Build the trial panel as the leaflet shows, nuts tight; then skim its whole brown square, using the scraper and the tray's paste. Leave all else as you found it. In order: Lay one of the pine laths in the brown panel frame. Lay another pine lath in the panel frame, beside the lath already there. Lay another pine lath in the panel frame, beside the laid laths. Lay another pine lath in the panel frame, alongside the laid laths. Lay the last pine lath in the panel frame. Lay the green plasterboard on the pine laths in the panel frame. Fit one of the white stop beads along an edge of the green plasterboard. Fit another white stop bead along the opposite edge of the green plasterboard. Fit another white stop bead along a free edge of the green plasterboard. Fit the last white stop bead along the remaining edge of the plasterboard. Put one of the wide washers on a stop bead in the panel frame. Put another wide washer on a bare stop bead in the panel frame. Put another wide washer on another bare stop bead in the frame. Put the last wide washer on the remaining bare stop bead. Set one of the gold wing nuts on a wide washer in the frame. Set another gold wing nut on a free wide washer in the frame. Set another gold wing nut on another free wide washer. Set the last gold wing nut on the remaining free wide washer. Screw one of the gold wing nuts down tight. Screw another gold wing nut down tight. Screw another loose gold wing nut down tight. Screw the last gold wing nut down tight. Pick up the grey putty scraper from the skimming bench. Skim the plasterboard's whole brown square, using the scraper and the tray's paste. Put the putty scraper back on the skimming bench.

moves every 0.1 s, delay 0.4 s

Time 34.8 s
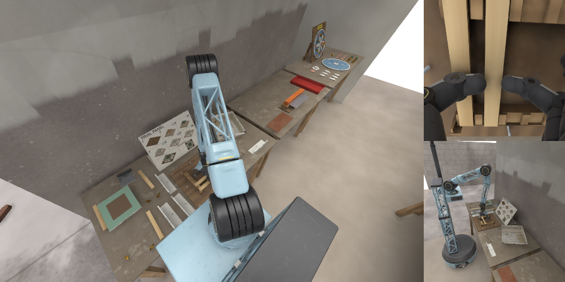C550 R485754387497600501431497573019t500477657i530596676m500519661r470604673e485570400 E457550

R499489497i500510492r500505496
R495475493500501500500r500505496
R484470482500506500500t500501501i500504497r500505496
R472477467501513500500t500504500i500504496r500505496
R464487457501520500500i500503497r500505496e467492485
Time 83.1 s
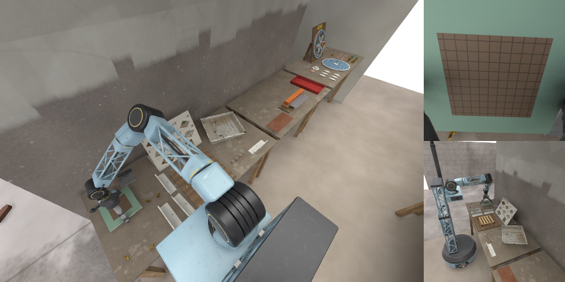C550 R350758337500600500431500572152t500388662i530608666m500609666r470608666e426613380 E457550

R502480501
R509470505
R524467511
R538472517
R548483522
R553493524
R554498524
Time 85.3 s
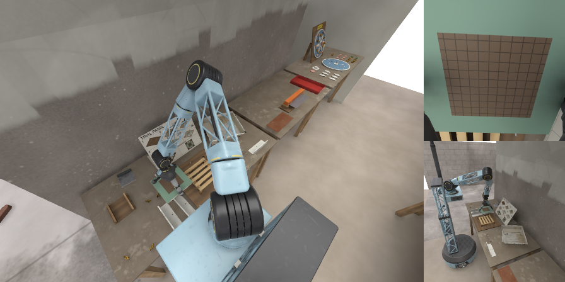C550 R432744373500600500431500572152t500388662i530608667m500609666r470608666e490580405 E457550

R553499524e538487494
R550501522500501499500e534491494
R543504519e528496496
R531507513e519501499
R515508507e508505501
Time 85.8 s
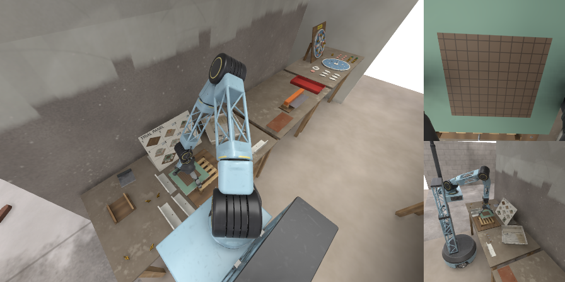C550 R459744386500600500431500573152t500388662i530608667m500609666r470608666e512573404 E457550

R504506502e501506502
R499502499e499503501
Ri500486507r500487507e499500500
hold
hold
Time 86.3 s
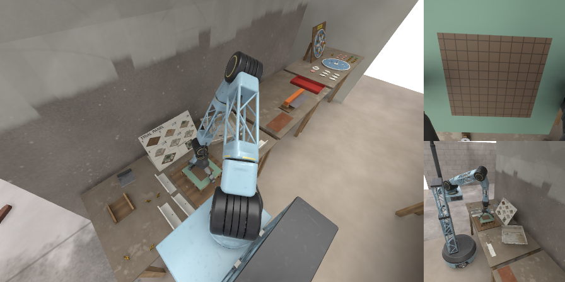C550 R478747394501600500432501573152t500388662i530608667m500609666r470608666e525573404 E457550

R499506501500499501500
R498513502500499502500
R499515501500500502500
R499513500
R499507500
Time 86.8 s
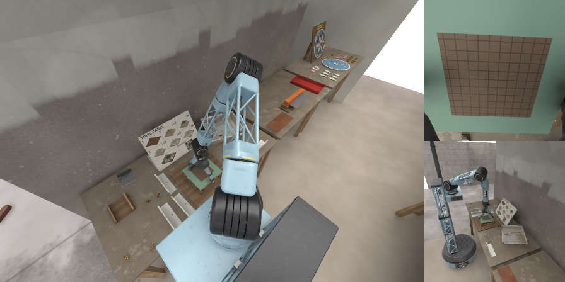C550 R478747394501600500432501573152t500388662i530608667m500608666r470608666e526573404 E457550

hold
hold
hold
R500502500t500515509i500491505m500494503r500491505
Rt500505503i500497502m500498501r500497502
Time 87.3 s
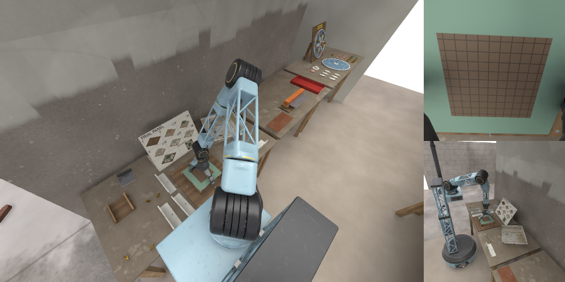C550 R478753395499600500431500573152t500387662i530608667m500608666r470608666e526579406 E457550

Rt500500499i500501500m500501500r500501500
Rt500500499i500501499m500501499r500501499
Rt500499500m500501499
Rt500499500i500500499m500501499r500501499
Rt500498498i500503497m500504498r500503498
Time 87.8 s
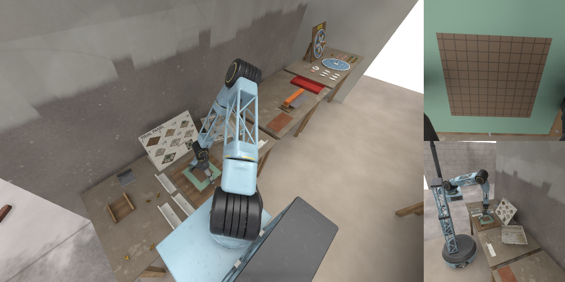C550 R478753395499600500431500573152t500386661i530609667m500609666r470609666e527580406 E457550

Rt500496496i500509494m500508496r500509496
Rt500495495i500510494m500507496r500508496
Rt500497497i500506496m500505497r500505497
Ri500502499
hold
hold
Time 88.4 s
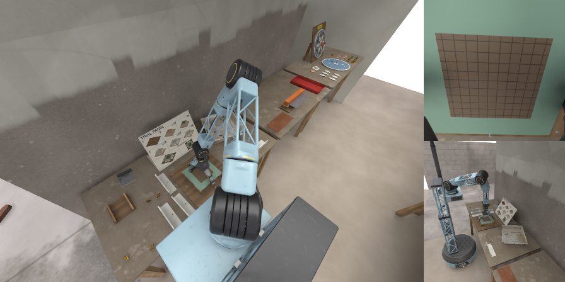C550 R478754395499600500431499573152t500383659i530613663m500614663r470613663e527580406 E457550

R499482498500495500500t500503504i500495503m500496502r500496502e496479493
R497464494500488501500t500507506i500491505m500492504r500492504e489459485
R488460480501476501500t500510509i500488508m500489507r500490507e479456483
R479470464501466501500t500512510i500488508m500489508r500489508e472469488
R473487455501459501500t500512510i500489508m500489508r500488509e470489497
R473499455501457502500t500513509i500489508m500489508r500488509
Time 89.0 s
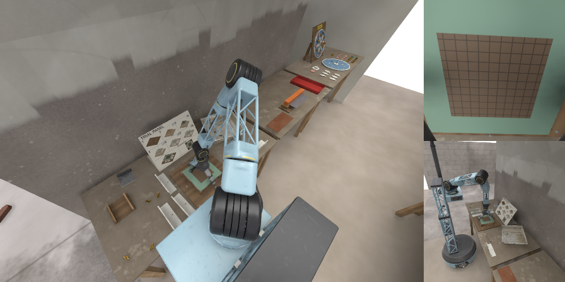C550 R477749394498600500428499569152t500381657i530616661m500616661r470616662e525572403 E457550

R474505455501457502500t500513508i500489507m500488507r500488508
R474504456500458502500t500513507i500488506m500488507r500488506e457507502
R472502454500458502500t500512505i500488504m500488505r500487504e452505499
R472499453499458502500t500510503i500489502m500489503r500488502e447502494
R472496448499460502500i500491501m500490501r500490501e442500489
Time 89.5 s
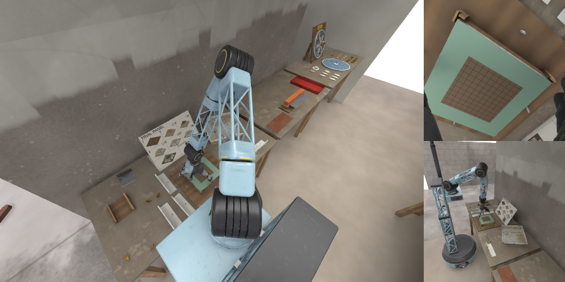C550 R466740375495600500401495510152t500397670i530600673m500601672r470600673e509567401 E457550

R473496444499465502500t500502500i500491500m500490500r500490500e441502487
R477499449499477501500t500499500i500491500m500490500r500490500e453511492
R483504460499490500500t500502500i500489500m500489500r500489500
R492507479t500506500i500489500m500489500r500489500
R497507492t500510500i500489500m500489500r500489500
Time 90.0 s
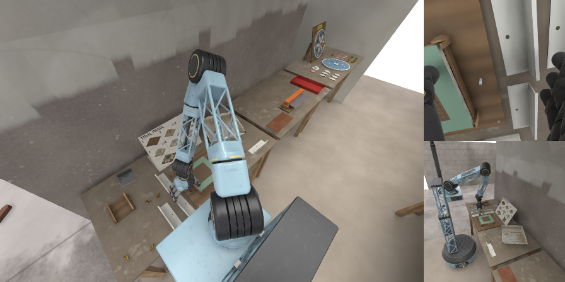C550 R452740350493600495421492439148t500411676i530583678m500583678r470582678e481568398 E457550

Rt500511500i500489500m500489500r500489500
Rt500511500i500489500m500489500r500489500
Rt500512500i500488500m500489500r500489500
Rt500512500i500488500m500488500r500489500
Rt500512500i500488500m500488500r500489500
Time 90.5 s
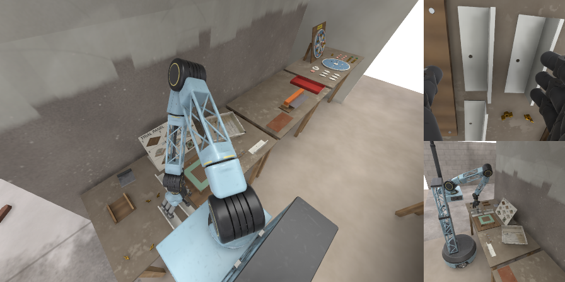C550 R446742336494600494431491428129t500416676i530569678m500568678r470567678e472575398 E457550

Rt500512500i500488500m500488500r500488500
Rt500512500i500488500m500489500r500488500
Rt500512500i500488500m500488500r500488500
Rt500512500i500488500m500488500r500488500
Rt500511500i500488500m500488500r500488500
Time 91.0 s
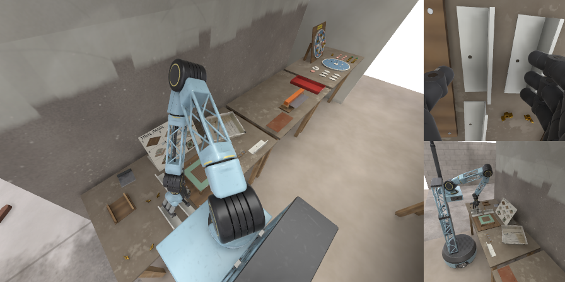C550 R446742336494600493431491429096t500432676i530552678m500552678r470551678e472575398 E457550

Rt500510500i500488500m500488500r500488500
Rt500511500i500489500m500489500r500494500
Rt500512500i500495500m500494500r500494500
Rt500512500i500496500m500496500
Rt500512500m500498500
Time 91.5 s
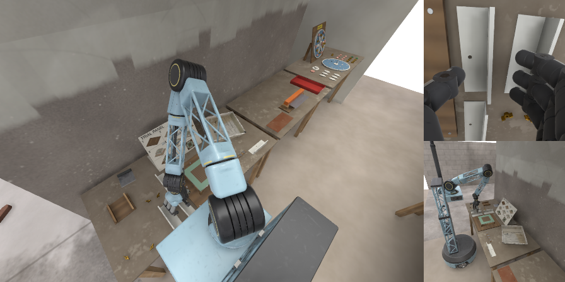C550 R446742336494600493430491429063t500448676i530534678m500535678r470533678e472575398 E457550

Rt500513500
Rt500503499m500498499r500498499
Rt500508498i500495499m500495499r500495499
Rt500503500i500499500m500499500r500499500
Rt500502500
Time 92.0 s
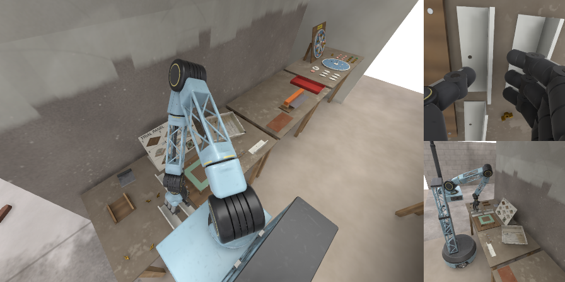C550 R446742336494600493430491429038t500463676i530524678m500525678r470525678e472575398 E457550

Rt500507498i500498499m500498499r500498499
Rt500502500i500502500m500502500r500501500
Rt500502500
hold
hold
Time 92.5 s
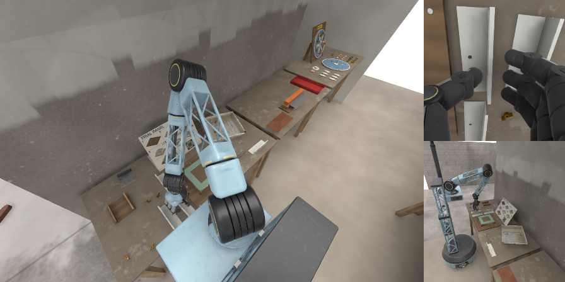C550 R446742336494600493430491429027t500472676i530522678m500522678r470522678e472575398 E457550

Rr500501500
hold
hold
hold
R500499500
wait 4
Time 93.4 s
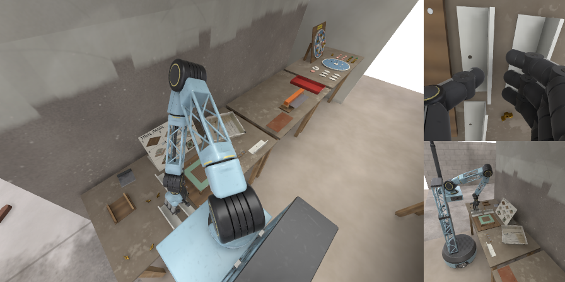C550 R446742336494600493430491429026t500474675i530523678m500523678r470523678e472575398 E457550

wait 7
R500499500
hold
hold
hold
R501513502501499500500t500502500i500499500m500498500r500498500
R502527504t500504500i500496500m500496500r500495500e502533514
R502532503e502540515
R502528502t500504500i500496500m500496500r500495500e502534512
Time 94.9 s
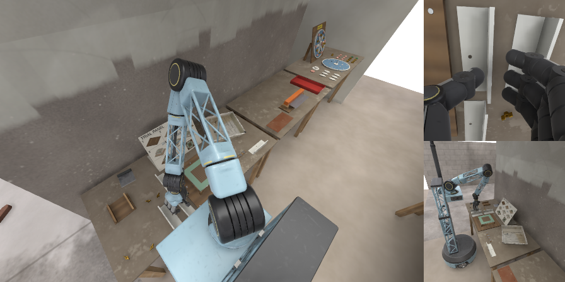C550 R446742336494600493430491429026t500474675i530523678m500523678r470523678e472575398 E457550

R500517500t500504500i500496500m500496500r500495500e501522507
R500507500t500504500i500496500m500496500r500495500e501510503
R500501501t500504500i500496500m500496500r500495500
Rt500504500i500496500m500496500r500495500
Rt500504500i500496500m500496500r500495500
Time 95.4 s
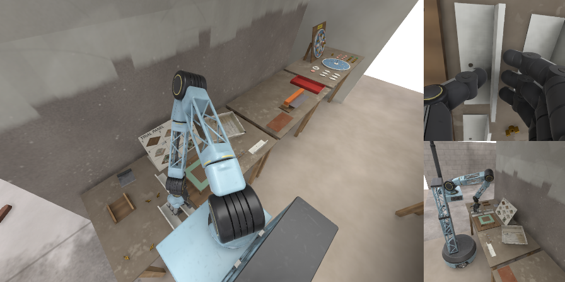C550 R446754337494600494431491428018t500478675i530519678m500519678r470518678e472588403 E457550

Rt500504500i500496500m500495500r500495500
Rt500504500i500496500m500495500r500495500
Rt500504500i500496500m500495500r500496500
Rt500501500i500496500m500495500r500499500
Rt500499500i500496500
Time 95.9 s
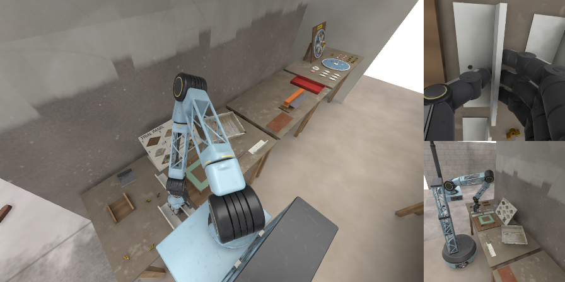C550 R447755337494600494431491428005t500484675i530513678m500513678r470511678e472591404 E457550

Rt500506497i500498499m500497498r500496498
R500499500t500514494i500495498m500495497r500492497
R500495500t500520491i500493497m500492496r500489496
R500482499i500493496
R500470500i500492496m500491496e504464490
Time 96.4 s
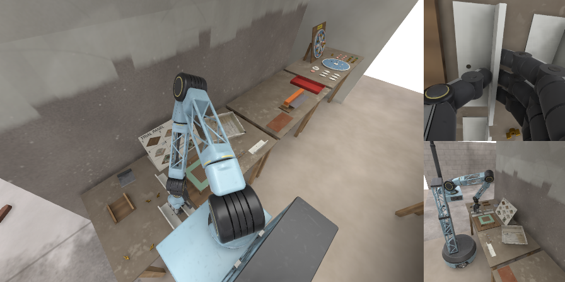C550 R446755337494600494431491428000t500485676i530509678m500508678r470508678e472591404 E457550

R503462507e515453488
R505460514499500500500e520446484
R510462521e522444480
R520472529499501501500e526450482
R530482537499501501500e523456481
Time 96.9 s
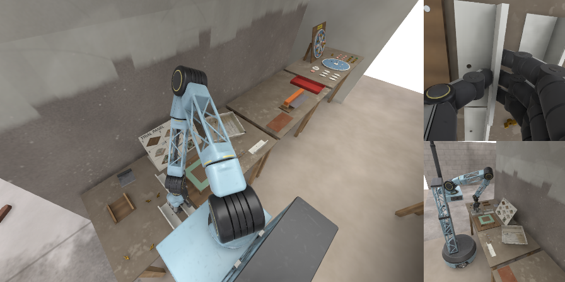C550 R447746338494600494431491428000t500488675i530510677m500508678r470507678e473583402 E457550

R536490546498501501500e516464481
R537496552498501501500e518474486
R537499554499501501500e521483493
R538500555499501501500e523490497
R538500555499501501500
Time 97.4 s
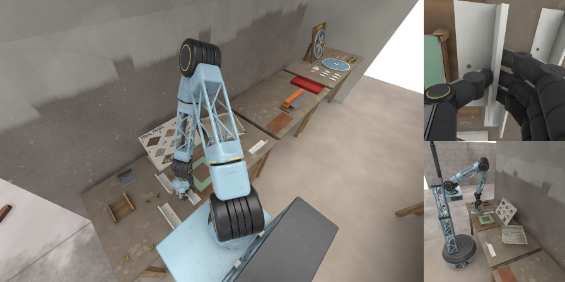C550 R458731355492599492431488429000t500488675i530510677m500508678r470507678e487553391 E457550

R538500555499502501500
R537500555499502501500
R537500555
R537502554499501501500
R536505552
